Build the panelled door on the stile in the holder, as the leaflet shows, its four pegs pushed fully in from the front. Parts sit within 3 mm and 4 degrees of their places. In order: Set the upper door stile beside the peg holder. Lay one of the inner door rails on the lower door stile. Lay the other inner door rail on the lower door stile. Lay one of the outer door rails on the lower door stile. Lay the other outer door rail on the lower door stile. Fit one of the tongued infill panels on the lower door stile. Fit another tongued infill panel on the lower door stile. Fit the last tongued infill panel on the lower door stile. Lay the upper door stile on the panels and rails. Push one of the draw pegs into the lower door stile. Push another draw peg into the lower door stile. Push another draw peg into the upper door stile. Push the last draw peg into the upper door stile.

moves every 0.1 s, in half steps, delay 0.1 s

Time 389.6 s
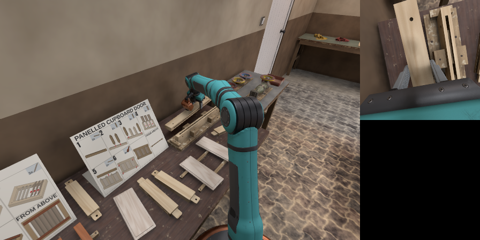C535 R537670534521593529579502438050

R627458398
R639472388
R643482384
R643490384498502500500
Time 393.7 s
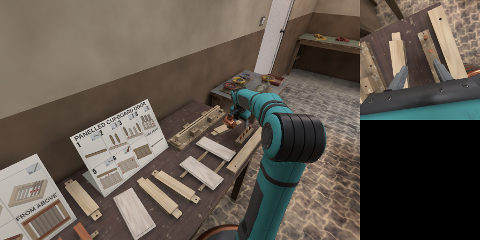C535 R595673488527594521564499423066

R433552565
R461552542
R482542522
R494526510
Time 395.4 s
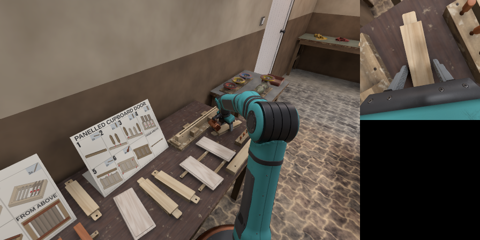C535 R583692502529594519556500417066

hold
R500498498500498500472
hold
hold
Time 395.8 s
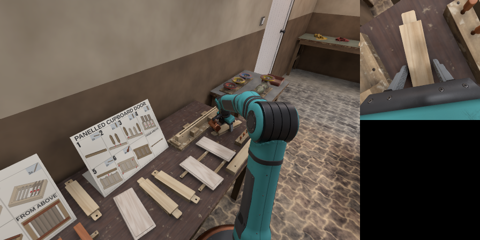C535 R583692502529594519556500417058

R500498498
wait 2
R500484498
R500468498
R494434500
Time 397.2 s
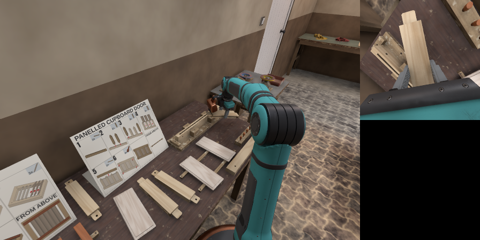C535 R571666505497598518532518407050

R436418519505550584500
R442422519505550586500
R446426517507550586500
R452430517507550586500
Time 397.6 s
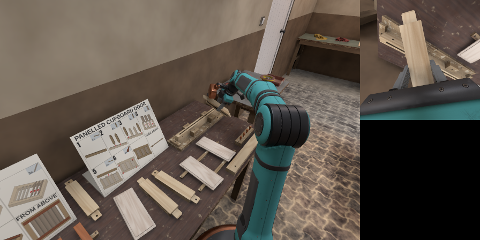C535 R562654508461589526497527404050

R458434517507550584500
R464440518505552584500
R470448516505550582500
R476456514505548578500
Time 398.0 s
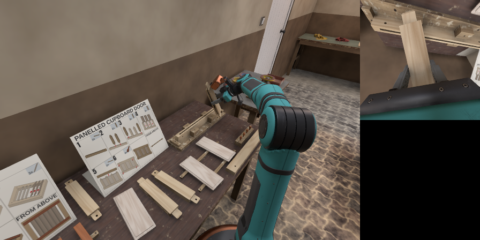C535 R555645511436565542462520410050

R480464514505544572500
R474476518503534556500
R466486520502524538500
R468500518502514522500
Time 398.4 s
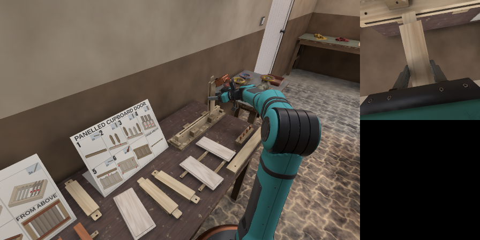C535 R550640514428538558438503422050

R474510514
R486510506
R494506502
hold
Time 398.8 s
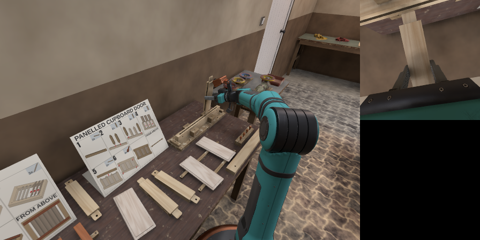C535 R547642516428534561435500424050

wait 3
R500498498
R500502498
R500506498
R500510498
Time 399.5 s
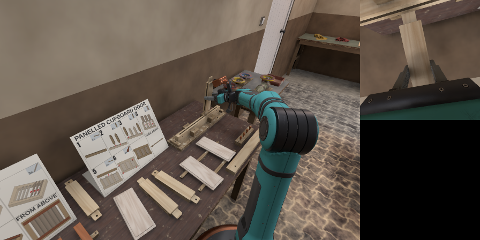C535 R547642516428534561435500424050

R500512498
R500512498
R500512498
R500512496
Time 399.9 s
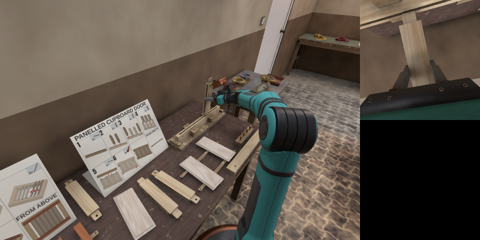C535 R547644516428534561435500424050

R500514496
R500514496500500500500
R500514498
R500512498
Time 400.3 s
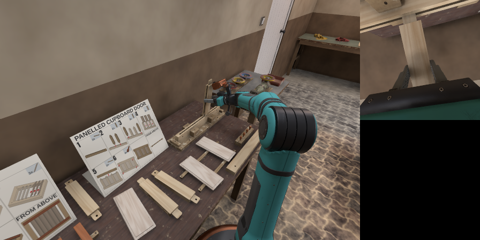C535 R547647516428534561435500424050

R500512498
R500512496
R500512496
R500512496
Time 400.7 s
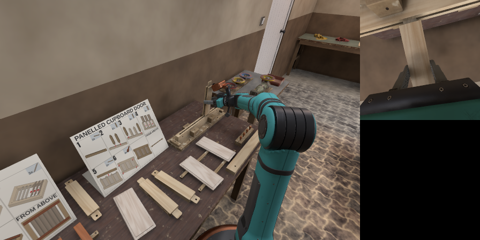C535 R546649516428535561435500424050

R502512498
R502512498
hold
R500502496500500500516
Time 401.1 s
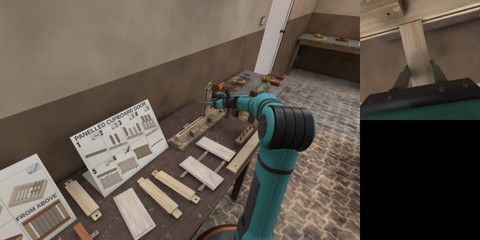C535 R547652516428535561435500424050

R500502498
hold
hold
hold
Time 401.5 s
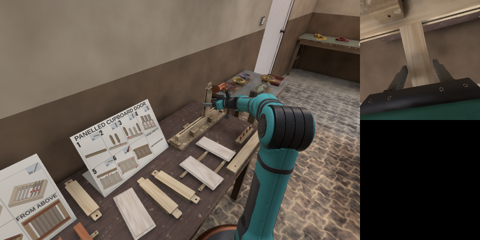C535 R547652516428535561435500424066

hold
R510494488
R522492476
R529492458
R527492440
R503498414498500500500
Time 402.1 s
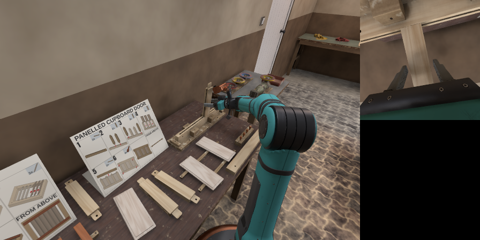C535 R549652514428535561435500424066

R475504388492498498500
R450512363474496494500
R432520349454494489500
R422526341442494485500
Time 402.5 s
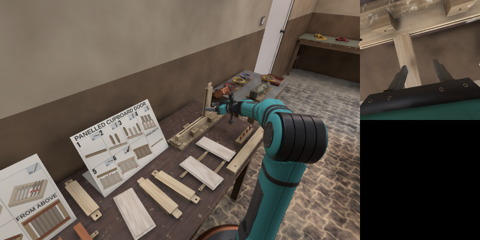C535 R547652499428537559436498424066

R416528337440496483500
R412528335446496479500
R410528333452496477500
R410528335456494473500
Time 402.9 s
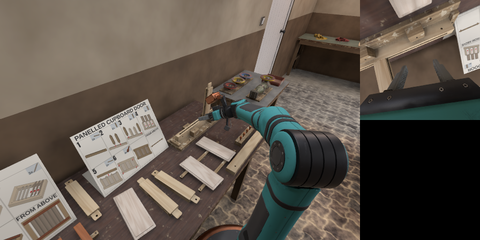C535 R533657473431559542437479426066

R410528335460494472500
R410526335466494470500
R410526335470494470500
R410524333476494468500
